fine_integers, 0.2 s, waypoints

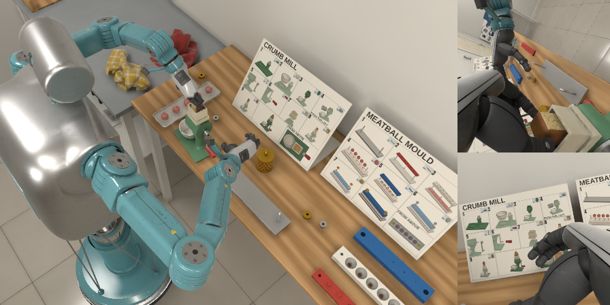R 439 -267 1086, 30 73 -61, 93 -37 2, 63, tips 15 8 124, 24 86 125, 7 86 125. L 427 -77 1119, 34 -5 -94, 11 99 -2, 20, tips 15 -22 124, 15 -70 125, 6 -44 70. Base. Camera -84 -828 2150, 37 42 -83, 76 -65 1
43903,-26717,108610,-20226,-13966,-10130,6306,1527,766,12418,2370,8570,12530,668,8576,12520,42690,-7748,111910,1458,27916,-527,1956,1528,-2235,12416,1504,-7020,12548,614,-4362,7037,0,0,0

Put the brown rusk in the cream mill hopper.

43927,-26759,108703,-20226,-13967,-10131,6312,1530,733,12418,2369,8590,12530,666,8595,12523,42690,-7748,111310,1454,27915,-524,467,1542,-2582,12366,1543,-6714,12536,610,-4365,7030,-6,1,-1
